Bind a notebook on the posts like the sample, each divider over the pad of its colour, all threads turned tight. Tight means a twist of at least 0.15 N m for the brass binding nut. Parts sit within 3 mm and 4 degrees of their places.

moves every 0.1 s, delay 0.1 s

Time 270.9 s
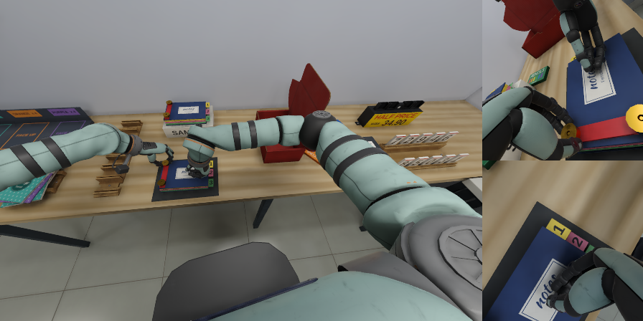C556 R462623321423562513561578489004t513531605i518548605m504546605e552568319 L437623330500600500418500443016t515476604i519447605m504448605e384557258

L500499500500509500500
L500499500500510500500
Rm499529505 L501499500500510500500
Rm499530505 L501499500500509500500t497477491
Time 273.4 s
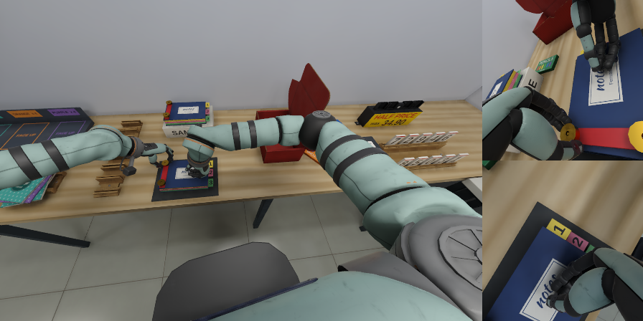C556 R461623321423562513561578489004t513531605i518548605m503547605e551568319 L437623330499600498445498417024t514479604i517444605m503442606e382555257

L500498501502460500500t499499500i501500500m500502499
L500497502502480499500t502488498i500508498m500506498
R500507501 L501498501501494499500t503478494i500515496m500510497
Lt503474491i499518494m500510497
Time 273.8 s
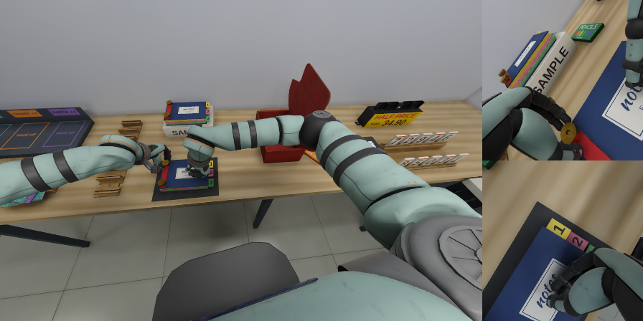C556 R461623321423562513561578489004t513531605i518548605m503547605e551567319 L437623330500600499486499401020t513477604i518444605m503444605e383559257

Lt502483495i500512497m500505499
Lt503485496
L501499500500504500500m501503499
L501499500500512500500
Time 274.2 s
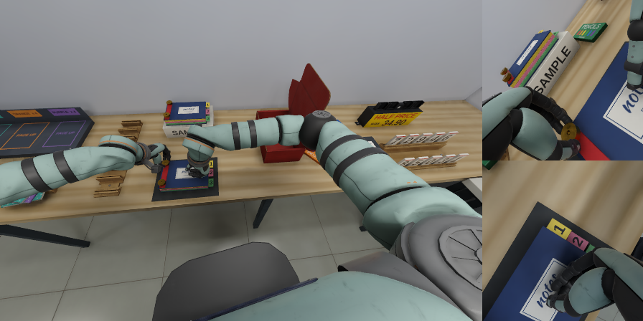C556 R461623321423562513561578489005t513531605i518548605m503548606e552567319 L437623330500600500484500401018t512476604i518445605m503446604e383558257

L501499500500517500500
Rm499529504 L501500500500517500500
R501507500 L501500500500515500500
L501499500500512500500
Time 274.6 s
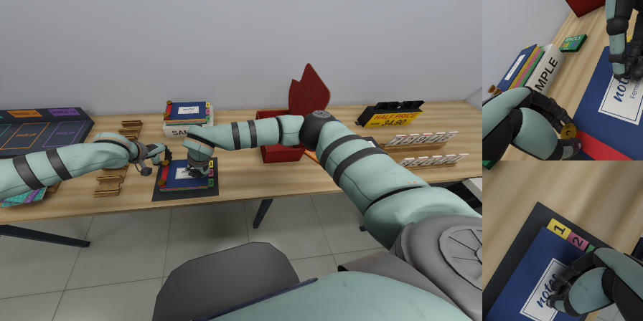C556 R462623321423562513561578489005t513531605i518548605m503548605e552567319 L437623330500600500458500409017t515476604i519446605m504446604e382556256

L500499500499510500500t499484495i499512496m500504499
Rm499528504 L501499500499509500500t499481493i499513495m500505498
L501499500500509500500t499479492i498515494
L501499500500509500500t499478491i498516494m500506498
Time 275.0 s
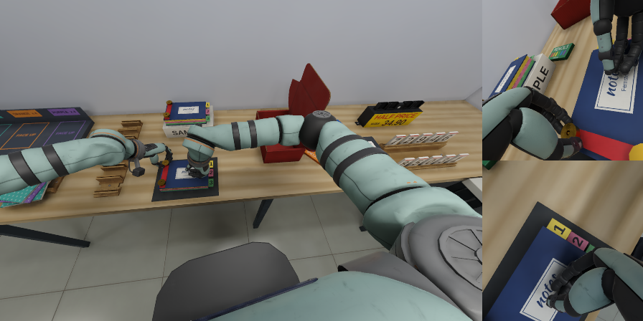C556 R461623321423562513561578489005t513531605i518548605m503548605e552567319 L437623330500600500447500415016t516475604i518446605m503447604e382554256

L501499500500509500500t498478491
L500499500500509500500i500516494
Rm500528505 L500499500500509500500
L501499501500509500500t496479492
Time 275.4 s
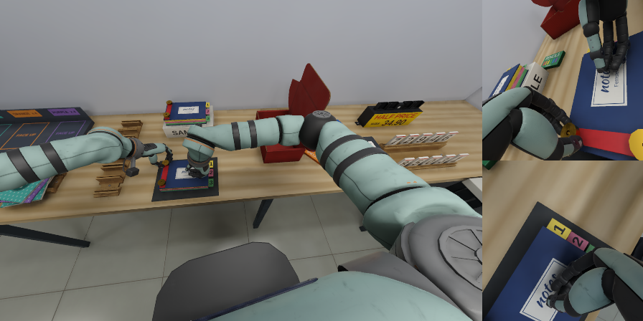C556 R461623321423562513561578489005t513531605i518548605m503548605e552567319 L437623330500600500436500423015t517474604i517445605m502447604e382554257

L501499500500509500500
L501499500500510500500
Rm499528505 L501499500500510501500t493479492m502505498
L501499500500510501500
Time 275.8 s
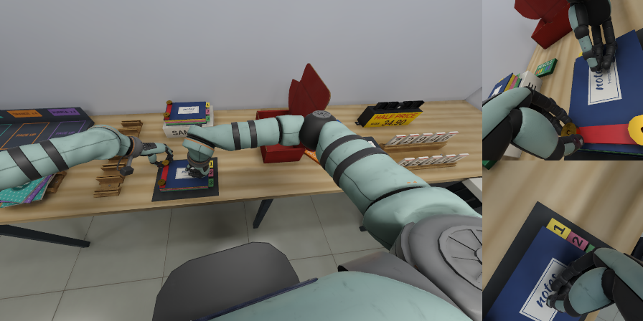C556 R461623321423562513561578489005t513531605i518548605m504548606e552567319 L438623330500600500426500433015t518474604i518446605m503447605e383555257

Rm499527505 L500499501500509500500e503502504
Rm499527504 L499499501500509500500t492480492m501507497
L499499502500509500500
Rm499526504 L499499501500509500500
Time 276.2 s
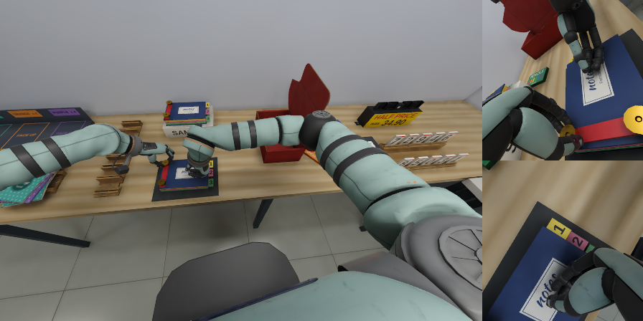C556 R461623321423562513561578489005t513531605i518548605m504548606e551568319 L438623330500600500418500443015t518474604i518447604m504446605e384557258

L499499501500509500500t490480491i499513495
L499499502500510500500
L498499502500510501500
L498499503500509501500
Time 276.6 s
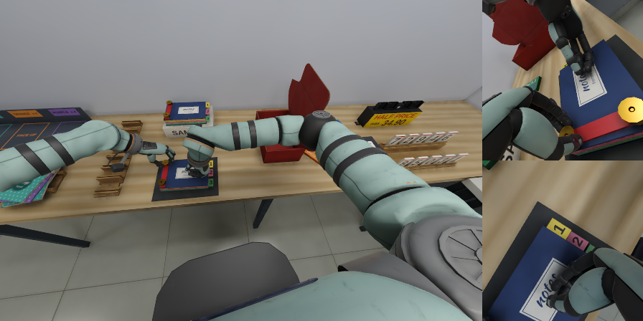C556 R461623322423562513561578490005t513531605i518548605m504548606e551568320 L438623330500600500410500456013t517473603i518449604m504445605e385559260

L499499504500509500500t489482492i499511496m500509496
R501508500 L499499503500509500500
Rm498526504 L498499503500509500500
L498499503500509500500
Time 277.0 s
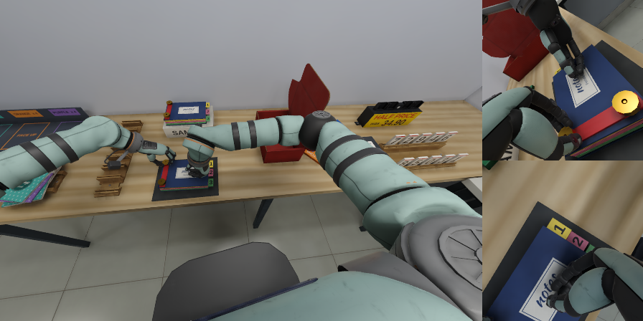C556 R461623322423562513561578490005t513531605i518548605m504547605e551568320 L438623330501600500405501469012t517472603i518450604m503446605e386561261

Rm498526505 L499498503500507501500
L499498504500504501500t488483493i500509497m501510496
hold
hold
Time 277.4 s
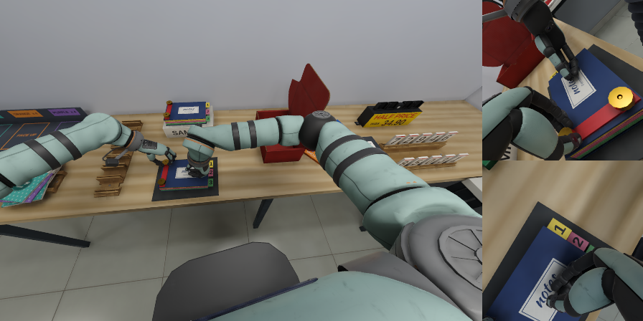C556 R461623322423562513561578490004t513531605i518548605m504547605e551568320 L438623329501600499403500475011t517472603i518451604m504445605e387562262

hold
Li499504498m500511495
Lt494492497i500502499m500506498
L498499506500499501500t501500500i500499500m500501500
Lt500501500i500499500m500499500
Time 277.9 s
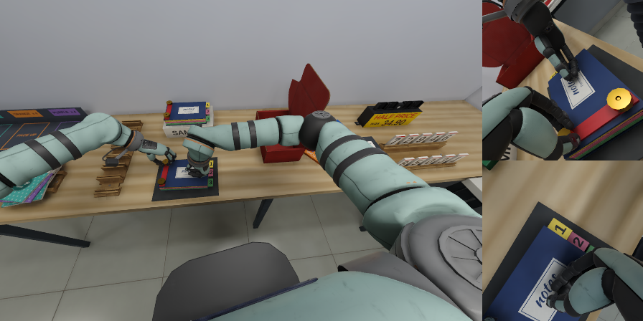C556 R461623322423562513561578490004t513531605i518548605m504547605e551568320 L438623330500600499403500475011t517472603i519452603m504444605e388562263

Rm498527505 L499499505t499502500i500499500m500499500
L499499504t497502500i500499500m500498500
Lt496502500i500499500m500497500
Rm498528505 L499499502500487500500t495504500i499497500m500496500
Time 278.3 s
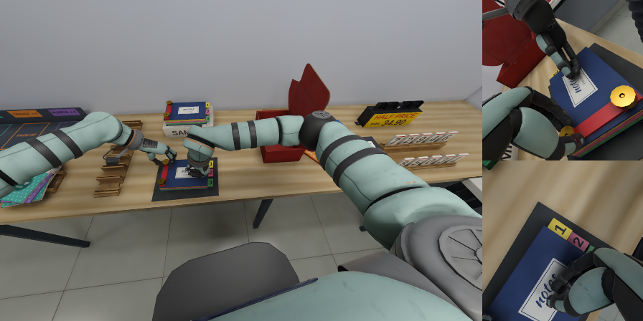C556 R461623321423562513561578490004t513531605i518548605m503547605e552568319 L438623330500600499403500475018t518476604i519448604m504442605e388562263

L499500501500467501500t494505500i499494500m500498500e487484488
L499500500500455501500t494506501i499493501
L500498500500455500500t496504501i498493501
L502498499500458500500t499502501e496492495
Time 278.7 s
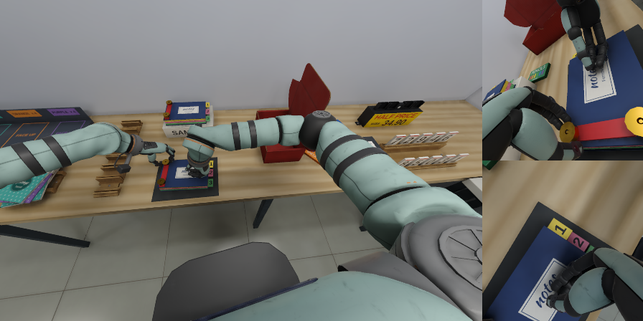C556 R461623321423562513561578490004t513531605i518548605m503547605e552568319 L437623331499600499433499426029t512482604i518440605m504440605e384552259

L502499498500457500500i500499500e497520492
L501499500501455500500t501496500i501502500
Rm498529504 L499498502502469500500t501493500i501505500
hold
